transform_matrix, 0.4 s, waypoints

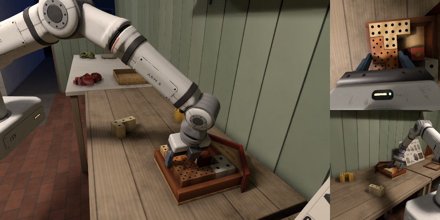R 697 -117 67, -10 38 -92, 96 27 0, 78. Camera 582 -619 459, 10 91 -40, 99 -10 4
matrix: -0.249 0.963 -0.102 0.697 0.885 0.269 0.379 -0.117 0.392 0.004 -0.920 0.067; gripper: 0.078

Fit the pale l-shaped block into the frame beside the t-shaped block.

matrix: -0.245 0.964 -0.103 0.694 0.887 0.266 0.377 -0.115 0.390 0.001 -0.921 0.091
